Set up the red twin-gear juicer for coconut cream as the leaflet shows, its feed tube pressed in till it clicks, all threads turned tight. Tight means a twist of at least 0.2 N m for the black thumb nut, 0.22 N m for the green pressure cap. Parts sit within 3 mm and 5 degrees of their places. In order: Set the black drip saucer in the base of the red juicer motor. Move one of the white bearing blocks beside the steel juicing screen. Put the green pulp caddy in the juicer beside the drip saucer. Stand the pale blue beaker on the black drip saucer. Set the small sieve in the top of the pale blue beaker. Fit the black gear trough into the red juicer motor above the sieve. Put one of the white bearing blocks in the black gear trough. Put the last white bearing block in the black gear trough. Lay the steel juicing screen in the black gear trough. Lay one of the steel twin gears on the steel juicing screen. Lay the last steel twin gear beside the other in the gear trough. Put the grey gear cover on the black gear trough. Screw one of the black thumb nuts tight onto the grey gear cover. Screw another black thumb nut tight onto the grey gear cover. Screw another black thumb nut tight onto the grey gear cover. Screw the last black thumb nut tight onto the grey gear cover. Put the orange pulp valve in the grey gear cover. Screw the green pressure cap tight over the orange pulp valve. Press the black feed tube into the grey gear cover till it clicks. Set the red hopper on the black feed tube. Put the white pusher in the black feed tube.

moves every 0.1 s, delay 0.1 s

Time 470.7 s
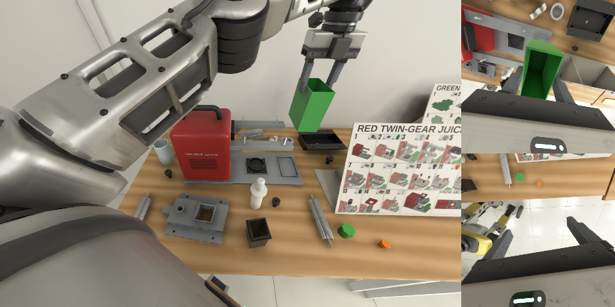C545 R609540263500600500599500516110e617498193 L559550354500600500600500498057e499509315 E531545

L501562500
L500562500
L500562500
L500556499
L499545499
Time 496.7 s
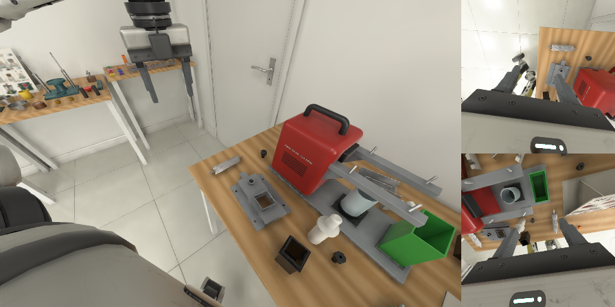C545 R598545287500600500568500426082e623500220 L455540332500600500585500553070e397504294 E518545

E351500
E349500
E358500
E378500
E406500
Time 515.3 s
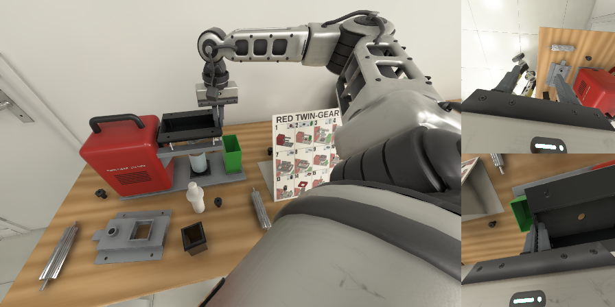C545 R491574354500600500402500479004e561516338 L388540241500600500497500600070e392504171 E458545

R499507500
R499504500
R500503500
hold
hold
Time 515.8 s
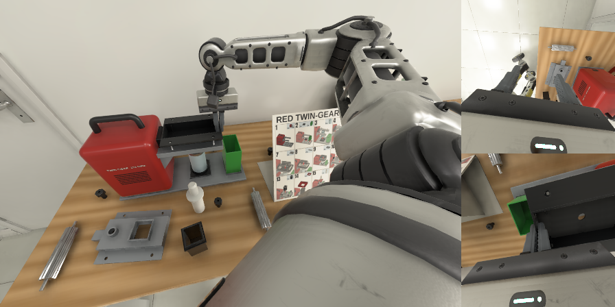C545 R491578354500600500402500479004e561517338 L388540241500600500497500600070e392504171 E458545

hold
R500509499
R500517499
R500515500
R499507501
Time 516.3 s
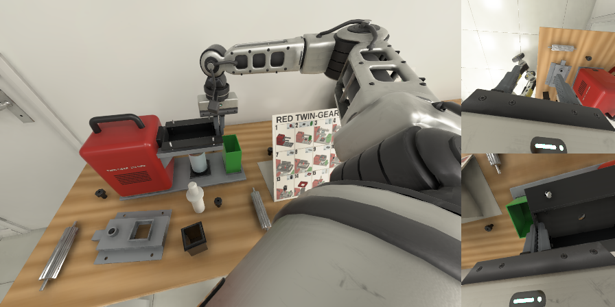C545 R491582354500600500402500480004e561519339 L388540241500600500497500600070e392504171 E458545

hold
hold
hold
R500501500500500500511
hold
R501501500
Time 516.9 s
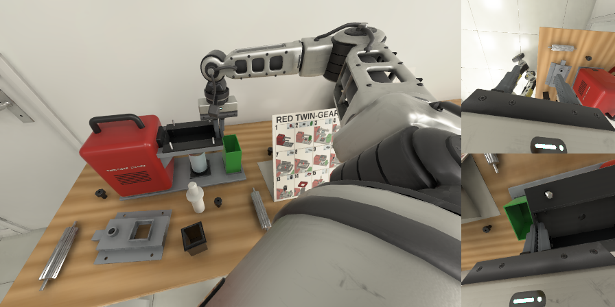C545 R491583354500600499402500479015e561519339 L388540241500600500497500600070e392504171 E458545

hold
R500492500
R500479500
R500468501500504500500
R500463503500512499500
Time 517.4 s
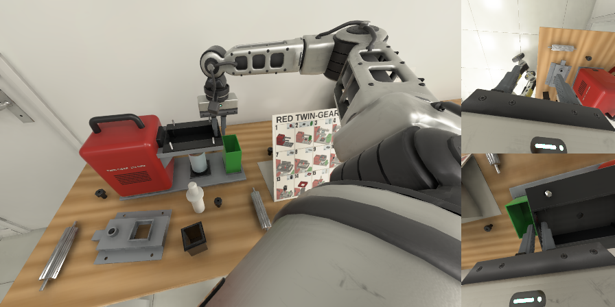C545 R491576354500600500402500482015e561517338 L388540241500600500497500600070e392504171 E458545

R498463508500521499500e494484498
R496466516500529500500e491485499
R494473524500534500500e488488500
R493482530500535500500e482490502
R493492532500535500500
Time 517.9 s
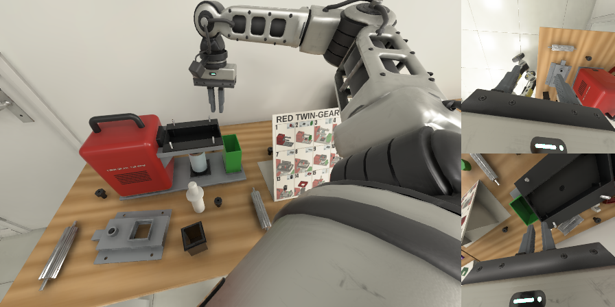C545 R489560363500600499404500528015e555510338 L388540241500600500497500600070e392504171 E458545

R493502533500535500500
R494512531501535500500
R494521527501535500500
R495527523501535500500
R496531519501535500500
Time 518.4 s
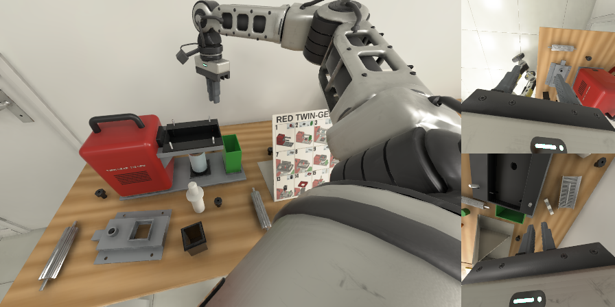C545 R485565379500600499442501581015e546513340 L388540241500600500497500600070e392504171 E458545

R497534516501535500500
R497537514501535500500e487511503
R497539512500535500500
R498540510500535500500
R499542507500535500500
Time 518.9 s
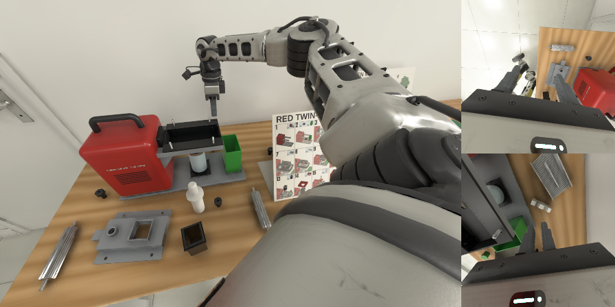C545 R484584386500600499504501600015e539520342 L388540241500600500497500600070e392504171 E458545

R499545505501535500500
R499543503501529500540
R500537501501519500540
R500526500500509500540
R500512500500503500540
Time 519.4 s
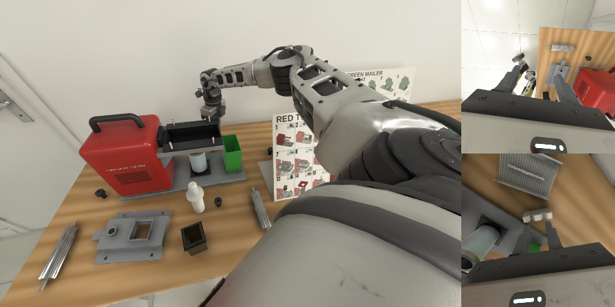C545 R483606388500600500551500586054e534530342 L388540241500600500497500600070e392504171 E458545

R500502500500501501540
hold
hold
hold
R499507500501499499500
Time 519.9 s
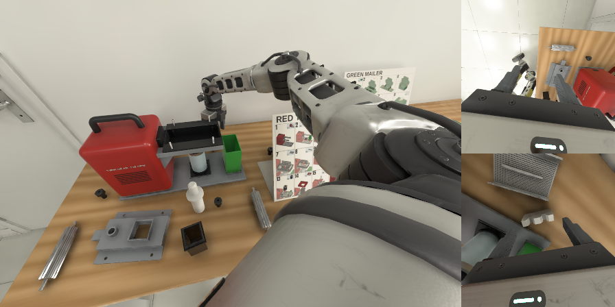C545 R483608388500600500553500585095e534530342 L388540241500600500497500600070e392504171 E458545

R498515500
R499522500
R499522500
R499515500
R500507500
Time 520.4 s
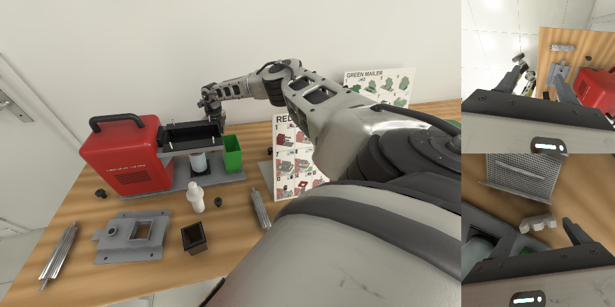C545 R483617388501600500552499585095e531535342 L388540241500600500497500600070e392504171 E458545

hold
R500501500
R500500500500500500460
R500500500500500500460
R500500500500500500460
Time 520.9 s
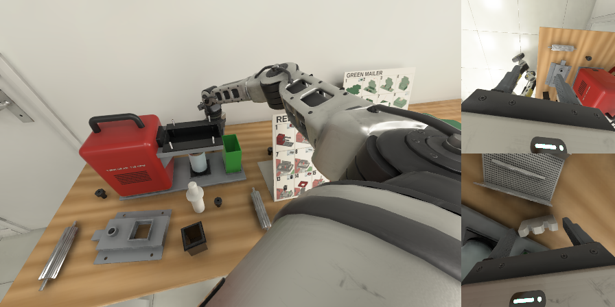C545 R483618388500600501552499585074e531536342 L388540241500600500497500600070e392504171 E458545

R500500500500500500490
R500500500500500500490
R500500500500500500490
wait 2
R500487500
R500471500
R499455500
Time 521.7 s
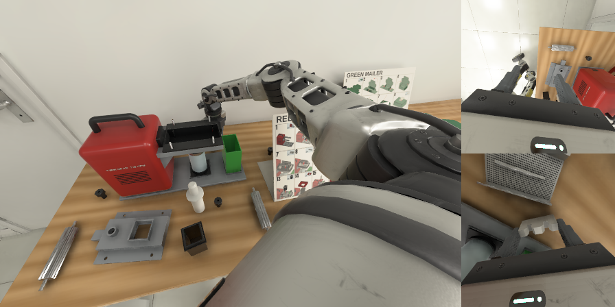C545 R483612388500600501552499585073e533532342 L388540241500600500497500600070e392504171 E458545

R497445498e507470501
R493440496499498500500e504467498
R489440494499496500500e500472497
R483442493500494500500e492477497
R477444492500492500500e485477494
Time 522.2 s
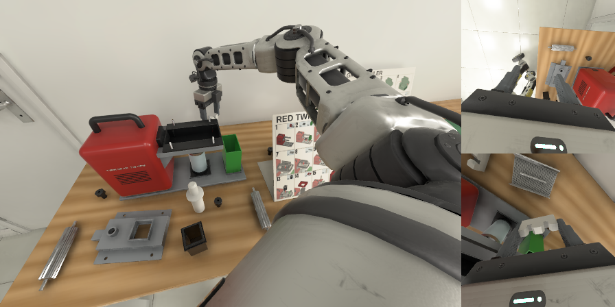C545 R478581386500600501547500588073e534517341 L388540241500600500497500600070e392504171 E458545

R472447489500490499500
R467450486500488499500
R463457480500484500500
R462465473500480500500
R466475461500477500500
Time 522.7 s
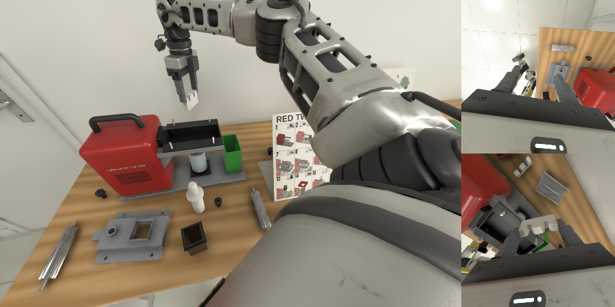C545 R458555374501600501518499598073e520507336 L388540241500600500497500600070e392504171 E458545

R472485451500476500500
R481497446500477500500
R488507446499479500500
R493517457499485500500
R496524471499491500500e504503502
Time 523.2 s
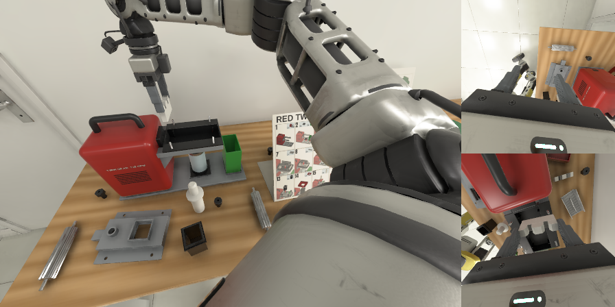C545 R450555350500600501483499599073e521504335 L388540241500600500497500600070e392504171 E458545

R498528486499496500500
R499525495
R500516500
hold
hold
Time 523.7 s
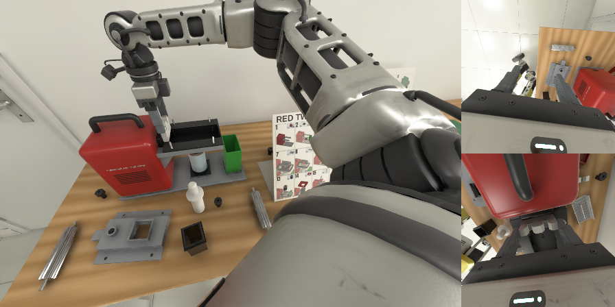C545 R450566346500600501480500598073e521507336 L388540241500600500497500600070e392504171 E458545

hold
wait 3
R501500499500499501500
hold
R501500500499500501500
hold
